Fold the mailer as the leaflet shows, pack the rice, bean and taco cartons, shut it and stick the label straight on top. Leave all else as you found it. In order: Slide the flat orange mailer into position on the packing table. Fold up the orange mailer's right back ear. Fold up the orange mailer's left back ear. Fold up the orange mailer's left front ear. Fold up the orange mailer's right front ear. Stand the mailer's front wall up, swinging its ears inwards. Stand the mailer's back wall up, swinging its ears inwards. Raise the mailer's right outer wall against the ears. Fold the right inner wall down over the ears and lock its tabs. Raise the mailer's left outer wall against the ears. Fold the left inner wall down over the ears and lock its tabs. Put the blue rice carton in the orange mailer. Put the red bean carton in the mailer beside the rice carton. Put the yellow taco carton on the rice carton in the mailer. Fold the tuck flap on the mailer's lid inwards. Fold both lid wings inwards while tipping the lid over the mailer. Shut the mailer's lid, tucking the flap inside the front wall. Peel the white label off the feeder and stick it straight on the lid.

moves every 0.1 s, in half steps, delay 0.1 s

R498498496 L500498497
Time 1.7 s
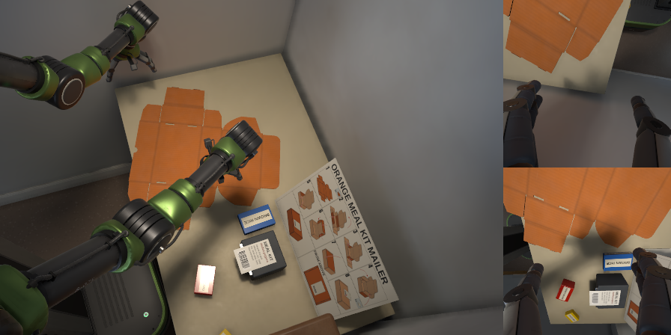C566 R496780356500600500592500540126t500425646i512574647m488574647e460700297 L422790456500600500408500460126t500575645i512426647m488426647e399713389

R497504497 L500502497
R497518497e504512504 L500516497e503516506
R499536499e504530504 L497536497e502534504
R498554496e504546504 L497554497e502550504
R500560497e506548505 L499560499e503552506
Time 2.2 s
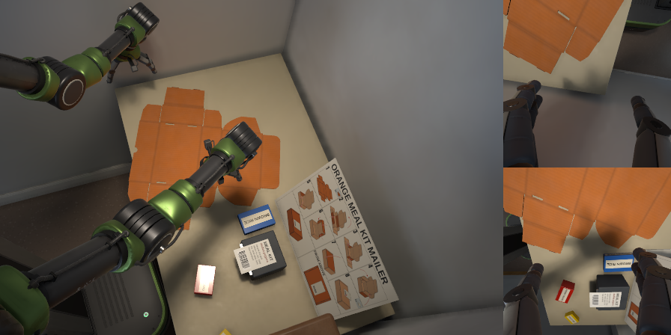C566 R496784356500600500592500540126t500425646i512574647m488574647e461705298 L422794456500600500408500460126t500575645i512426647m488426647e399717389

R500558497e504548504 L500558497e503552506
R500548497e501552501 L500546497e501552501
R498530496e499544499 L500528497e500544500
hold
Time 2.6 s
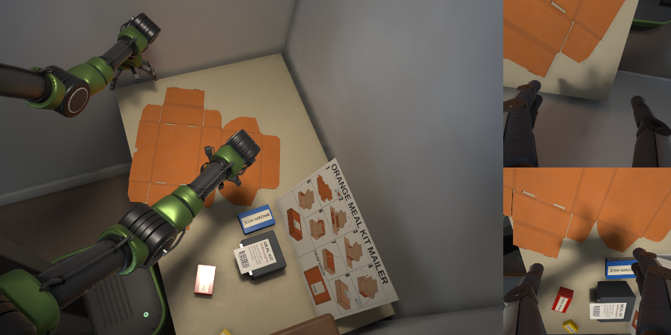C566 R496794356500600500592500540126t500425646i512574647m488574647e461714298 L422804456500600500408500460126t500575645i512426647m488426647e399726389

hold
hold
hold
R499498499
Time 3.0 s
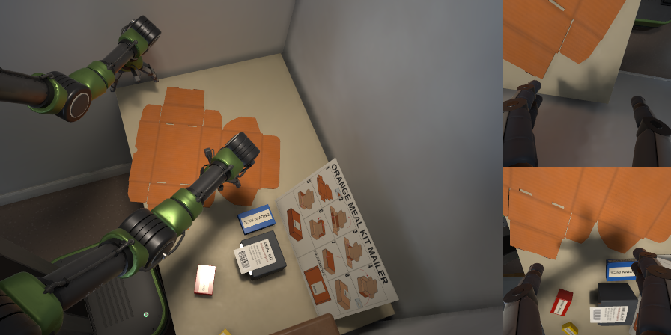C566 R496795356500600500592500540126t500425646i512574647m488574647e460715297 L422805456500600500408500460126t500575645i512426647m488426647e399727389

L498500496
L511506477504490496500
L529518448510478490500
L547526421512466487500
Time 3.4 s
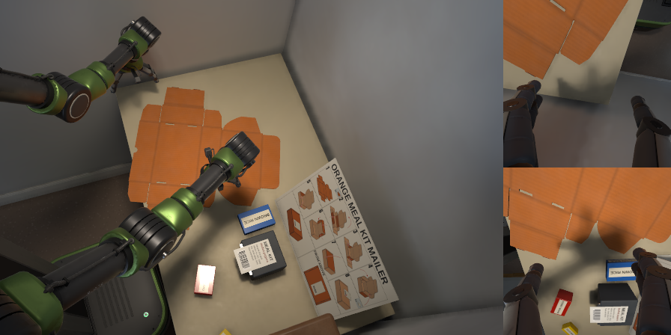C566 R496795357500600500592500540126t500425646i512574647m488574647e461715297 L424806454502600502410503456126t500575645i512426647m488426647e398729386

L554528405512460484500
L556526399509456487500
L559524396505454489500
L566522397500452492500
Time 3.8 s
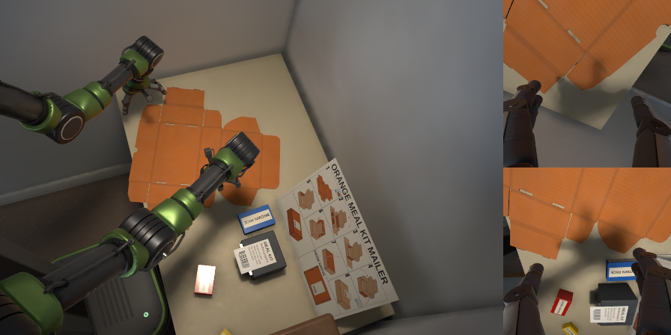C566 R496794356500600500592500540126t500425646i512574647m488574647e461715297 L434811438508599510425512436126t500575645i512426647m488426647e395734374

L572520397497452494500
L577516397493452496500
L579514396492454500500
L582510396489454503500
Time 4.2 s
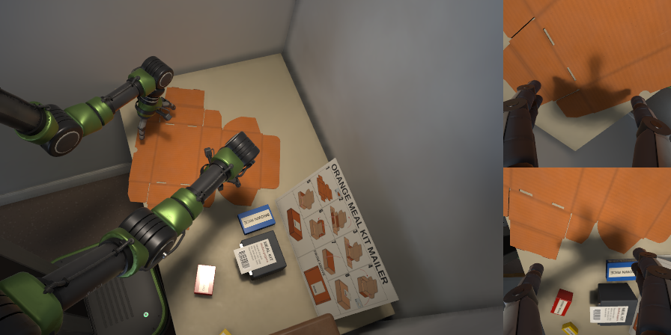C566 R496794356500600500592500540126t500425646i512574647m488574647e461715298 L447814420507599510446512417126t500575645i512426647m488426647e395735368

L582510396486456506500
L572514409485462508500
L556522429486470506500
L533520457490482505500
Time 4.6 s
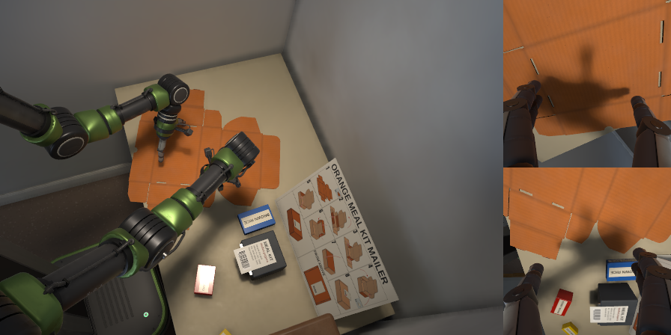C566 R496794356500600500592500540126t500425646i512574647m488574647e461715298 L459817404501600503466503406126t500575645i512426647m488426647e400734367

L516512480
hold
hold
hold
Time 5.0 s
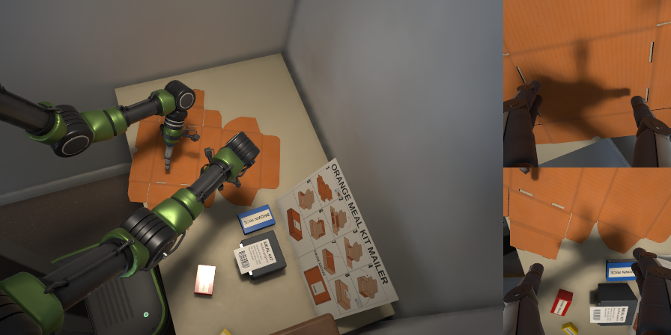C566 R496795356500600500592500540126t500425646i512574647m488574647e460715297 L461819402500600501470501405126t500575645i512426647m488426647e402734368

hold
hold
L500498497
L498496496
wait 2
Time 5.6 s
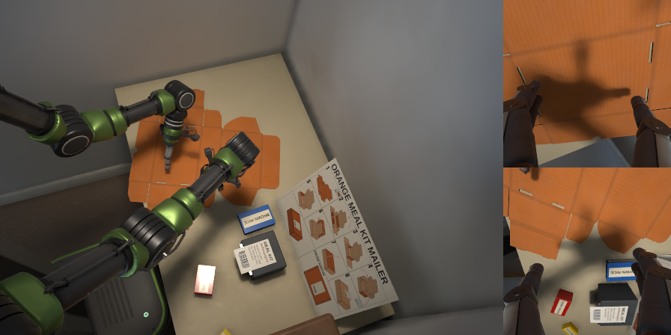C566 R496795356500600500592500540126t500425646i512574647m488574647e461715298 L461819402500600501470501405126t500575645i512426647m488426647e402734368

hold
L500524497
L501548499
L501556499
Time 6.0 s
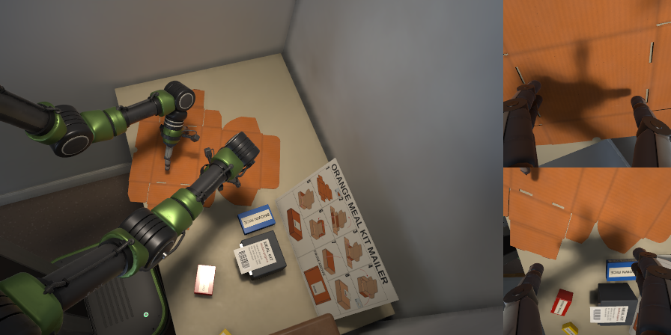C566 R496794356500600500592500540126t500425646i512574647m488574647e460715298 L461822402500600501470501405126t500575645i512426647m488426647e403733369

L501542499
L500524494500494500500
L500508489500488500500
L501504482500480500500
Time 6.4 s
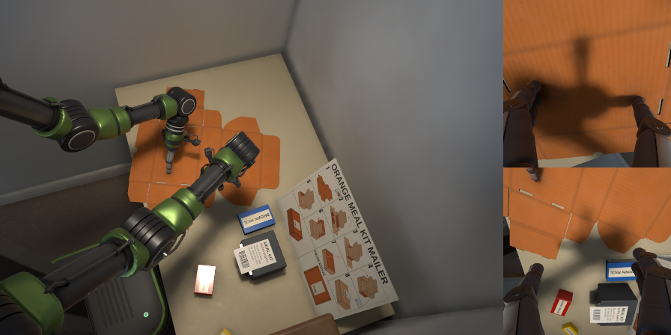C566 R496794356500600500592500540126t500425646i512574647m488574647e460715298 L462827402500600501472501404126t500576645i512426646m488425646e406732371

L502504477500474500500
L502504474500470500500
L502504474501468499500i500502501m500502501
L501504473501468499500t500499501
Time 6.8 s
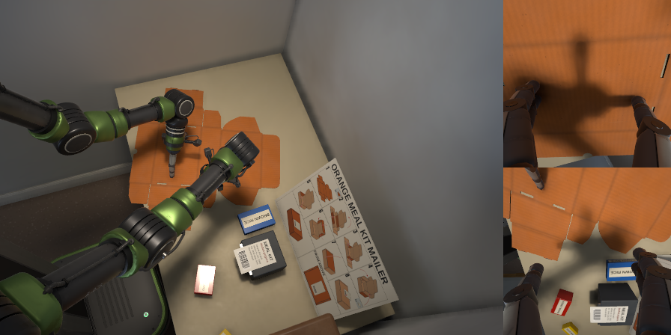C566 R496795356500600500592500540126t500425646i512574647m488574647e461715298 L463827398500600500487500401126t500576645i512424646m488424646e403733369

L501502473500468500500i500503501m500503501
L502504474500468500500i500503501
L502504474500470500500t500498500i500503501m500503501
L502504477501474499500m500503501
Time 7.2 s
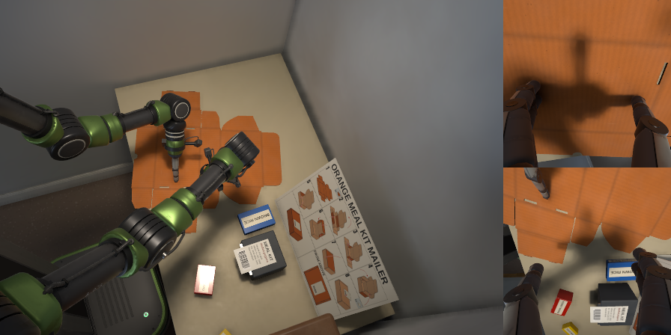C566 R496794356500600500592500540126t500425646i512574647m488574647e461715298 L463827395500600500504500400126t500575646i512425646m488425646e400735366

L499500480503478500500
L500484486501484501500i500503501
L500460492500488500500
L498428496500486500500i500501501m500501501
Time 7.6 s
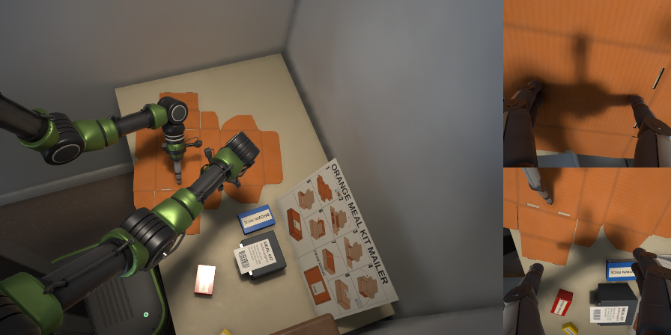C566 R496795356500600500592500540126t500425646i512574647m488574647e461715298 L464825393499600501514501401126t500574645i512427647m488427647e397736363

L499408499501482499500t500501500i500499500m500499500
L497426497
L497458497500492500500
hold
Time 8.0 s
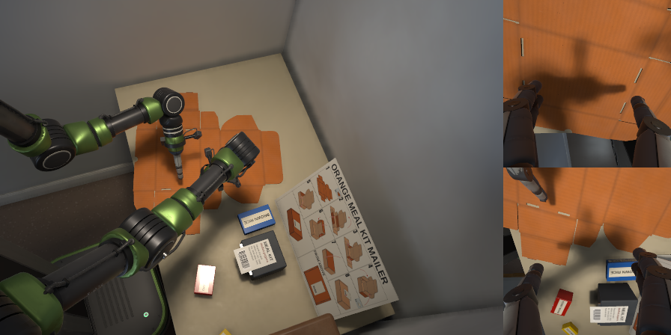C566 R496794356500600500592500540126t500425646i512574647m488574647e461715298 L463813393500600501522501402126t500575645i512427647m488427647e392737359

hold
hold
R470514488500508503500 L478504523496492499500
R438528475500516506500 L453508550491484497500
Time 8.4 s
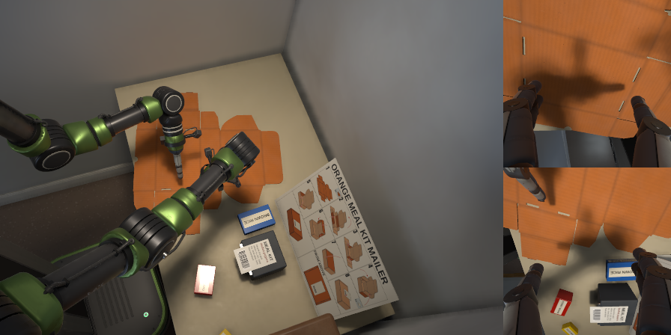C566 R495795356500600500592500539126t500425646i512574647m488574647e460716297 L463813393500600500523500403126t500575645i512427647m488427647e392737360

R407544462499524507500 L430512574486476495500
R397548458499528510500 L421514585486472495500
R392552457499530510500 L418516588484472493500
R393552457498530511500 L422522586486472495500
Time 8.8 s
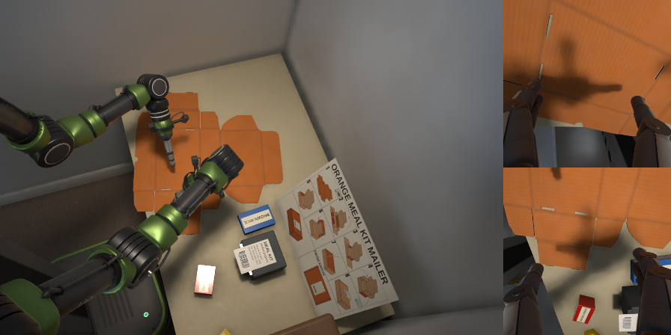C566 R479803350495600500597505525126t500425646i512574647m488574647e450726287 L451816407504600491537491408126t500575645i512427647m488427647e390737364

R391554455498530511500 L437532567489478495500
R393554457498530511500 L456540547494484497500
R393554457499528510500 L477532522497492500500
R400556458499526510500 L489516509
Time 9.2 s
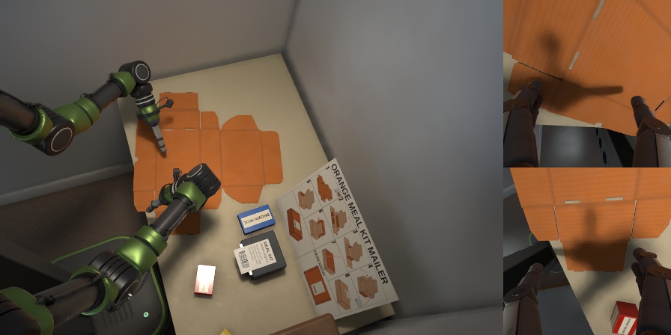C566 R461812343489599499599511507126t500425646i512574647m488574647e439733275 L442822417507599486546484413126t500575645i512427647m488427647e390736370

R421558467500522508500
R448560476500516506500 L499502499
R474552487 L500510497
R490540493 L500518497
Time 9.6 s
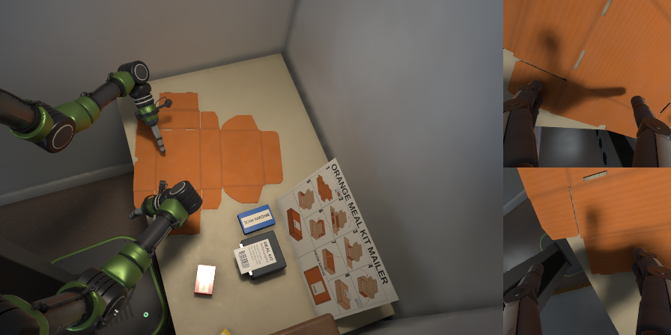C566 R450822339485599500599515497126t500425646i512574647m488574647e435735270 L442823417507599486547484413126t500575645i512427647m488427647e390735371

R505524494501496501500 L498518493500496500500
R518512492500490500500 L494510489500492500500
R531508485500484500500 L489508479500486500500
R542506482499480501500 L485508472499480499500
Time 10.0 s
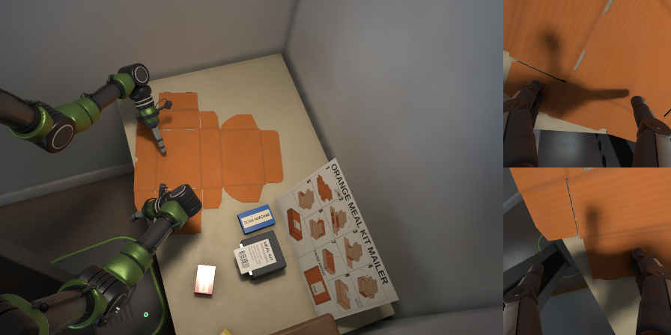C566 R452825338486599500599514501126t500425646i512573647m488573647e436735272 L441825416507599488550486414126t500575645i512426647m488426647e390736370

R547506479499478504500 L485506467497478500500
R550506481499478504500m500503499 L483506465496476499500
R549506480499478504500i500502500 L485504464496476499500
R549506483499478504500 L485504464497476497500
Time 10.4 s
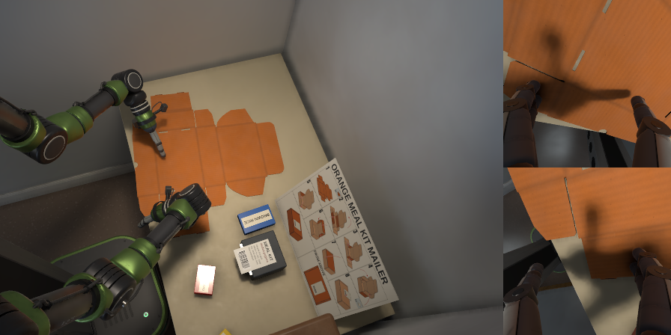C566 R460825336487599498598513514126t500425646i512574647m488571647e441733276 L439825411508599489560487421126t500575645i512425646m488425646e385738362

R549506483499478504500i500501499m500505498 L488504464497476497500
R549506486500478506500 L489504465496476499500
R542506487499480504500m500505498 L491504469496480499500i500502501m500503501
R532504492499484504500m500505499 L491502475496484499500i500503501
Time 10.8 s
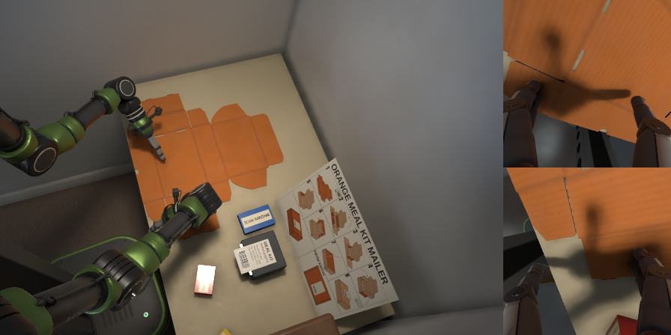C566 R467825334487599497596513526126t500425646i512575646m488573647e446730280 L438825407510599491570487430126t500575645i512425646m488425646e381739355

R520496494m500505498 L492494482
R510482495 L495482487499494499500
R501456496503498494500i500499501m500503499 L500456492506496505500
R496432496506500481500m500500501 L503432494515498514500
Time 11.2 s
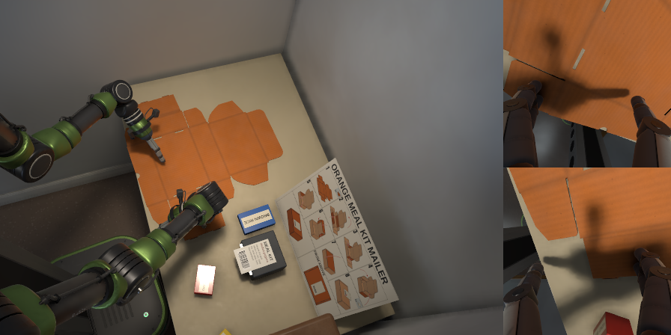C566 R470823334487599496595513530126t500425646i512575646m488577645e447730280 L437823405509599491573487433126t500575645i512427647m488427647e379739351

R491436492506500479500m500497501 L501436493515498517500i500499500m500499500
R493458493505500486500 L498458493
R497484494 L498484496
hold
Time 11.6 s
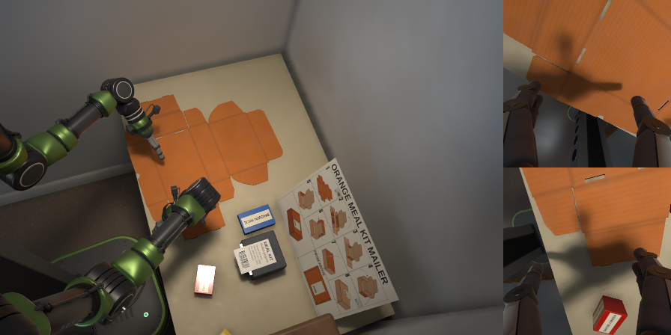C566 R469814333497600500595503530126t500425646i512575647m488574646e439734272 L437814404502600498574497433126t500575645i512426647m488426647e376739347

hold
hold
hold
R496498496
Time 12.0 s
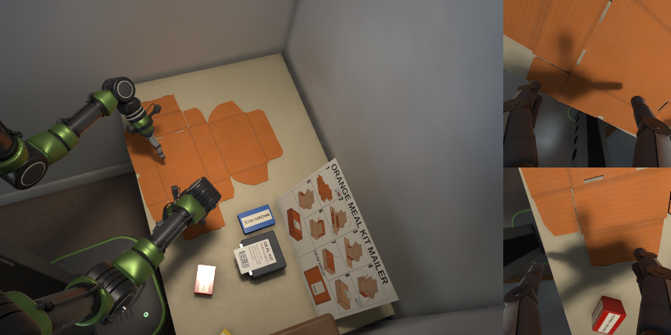C566 R470815333497600499595503530126t500425646i512575647m488574646e439734272 L437814404502600497574497433126t500575645i512426647m488426647e377739347

R494498495 L496500496
R496498496
hold
hold
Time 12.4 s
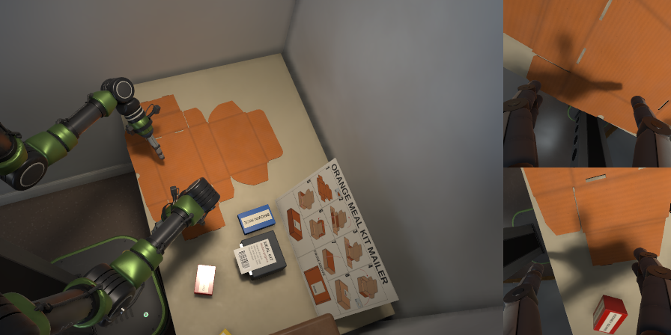C566 R469814333497600499595503530126t500425646i512574647m488574646e439734272 L437815404502600497574497433126t500575645i512426647m488426647e376739347

L500498497
hold
hold
hold
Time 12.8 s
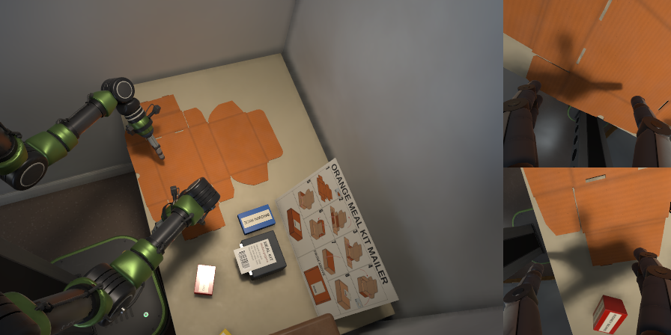C566 R469814333497600499595503530126t500425646i512574647m488574646e439734272 L437814404502600497574497433126t500575645i512426647m488426647e376739347

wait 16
R524490495501516499500t500505500i500494500m500494500 L514496491501500499500t500495500i500505500m500505500
R548480490503532500500t500512500i500488500m500487500 L531494482500498497500t500488500i500512500m500512500
R569474488504544501500t500511500i500489500m500488500 L549492474501496496500t500488500
R573472486506548500500t500511500i500489500m500489500 L556490470501494496500t500489499i500510499m500510499
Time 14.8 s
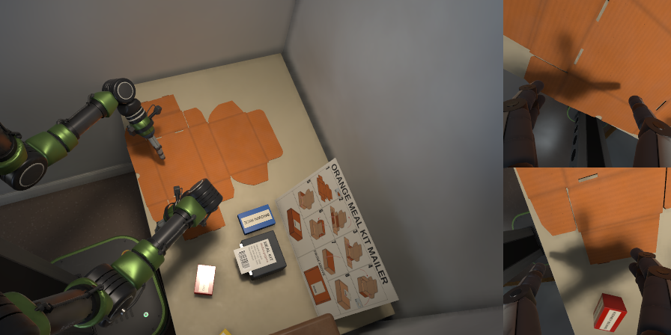C566 R474813332497600500598503520114t500434646i512565647m488564647e441734271 L440814402503600497574496433115t500567646i512435647m488435647e376739347

R573474486506548500500t500511500i500489500m500488500 L561488467501494496500t500489499i500510499m500510499
R572474485506548500500t500511500i500489500m500488500 L563488465500494494500t500488500i500511500m500511500
R570474486506548500500t500510500i500489500m500488500 L564488467500494494500t500487500i500512500m500512500
R569474488506548500500t500510498i500489498m500488495 L564490467500494494500t500487495i500512497m500512497
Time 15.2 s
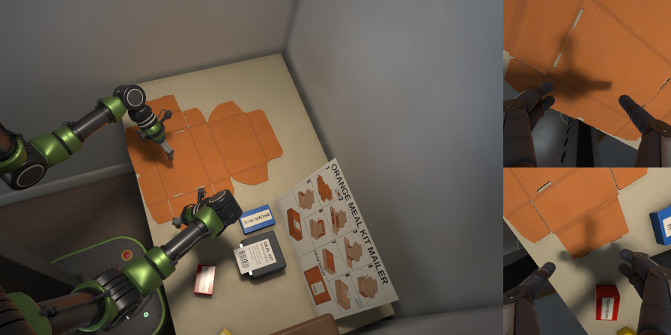C566 R486808330497600505600504492087t500447646i512552647m488550647e444734268 L451812397505600498577495436088t500552645i512448647m488448647e377739348

R567476487506548500500t500510494i500489493m500488490 L563490465500494494500t500488491i500512493m500512493
R566478485506548500500t500512489i500488488m500487485 L563488465500494494500t500487485i500513486m500513486
R566480485506548500500t500513486i500488486m500493491 L563488465500494494500t500492492i500508493m500508493
R565482484506548500500t500506492i500496493m500497494 L564488467500494494500t500493498i500505499m500505499
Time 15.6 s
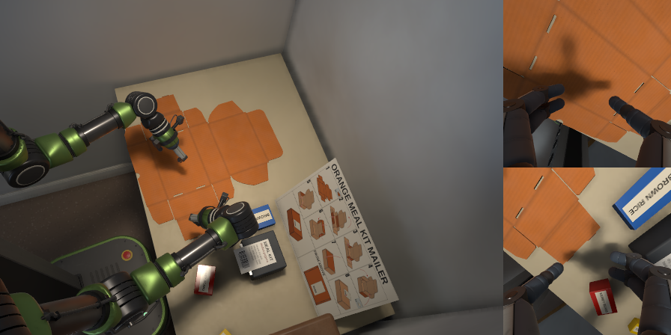C566 R498804328498600508593505464056t500461638i512536638m488533634e448733267 L462811392508600498579493439053t500535634i512465636m488465636e378739350

R565482484506548500500t500504494i500497495m500498497 L563490468500494494500t500498497i500501496m500502496
R560484483506548500500t500501500i500500499m500499499 L563490468500494494500i500502494m500502494
R557486483506548500500t500507498i500495498m500495498 L563488468500494494500t500500497i500502495m500501495
R556488481506548500500t500501500i500499500m500498500 L564488467500492494500t500496497i500503499m500502499
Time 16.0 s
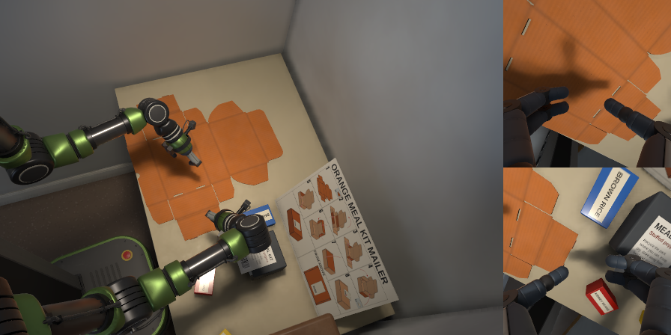C566 R509802326501599512579506439047t500467631i512531631m488531631e450733264 L473809386511599499581491441046t500532630i512468632m488469632e382739352

R555490483506548500500t500505496i500496498m500495498 L563488465500492494500t500500499i500501499m500501499
R553492481506548500500t500498499i500501500m500502501 L563488465500494494500t500501500
R552494480506548500500 L563488465500494494500
R550496479506548500500m500503501 L564488467501494496500
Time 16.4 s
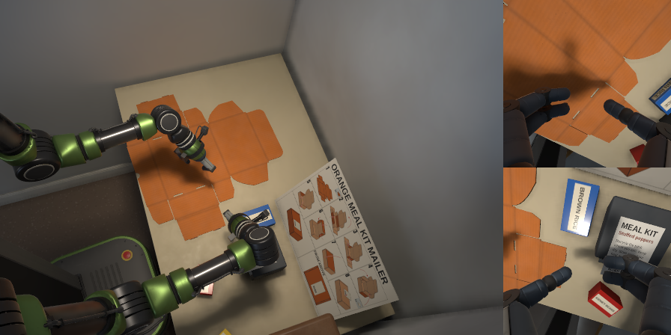C566 R519800323504599514559509420041t500470629i512529630m488528630e451733262 L484808381513599499583489445044t500531629i512470630m488470630e386738353

R549498477504548501500 L564488467501494496500
R546500477504548501500 L563490468500494494500
R545500479506548500500 L563488468500494494500
R543502477506548500500 L563490468500494494500
